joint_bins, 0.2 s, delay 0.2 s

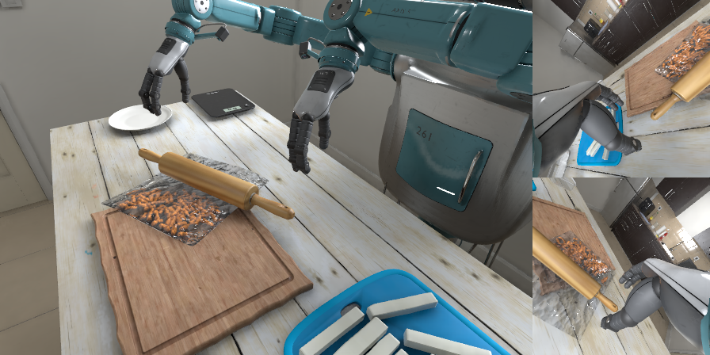R joints 114 53 -87 69 97 -67 -11, 643 -363 177, 5 -3 -100, 90 44 3, 73, tips 15 3 125, 21 91 125, 4 91 125. L joints 125 -1 -92 86 81 -106 105, 497 -22 176, -3 9 -100, -90 -44 -1, 73, tips 15 -3 124, 21 -91 125, 4 -91 125. Torso joints 249. Camera 799 345 460, -40 -71 -58, -86 50 -1

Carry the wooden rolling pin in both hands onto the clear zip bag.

done
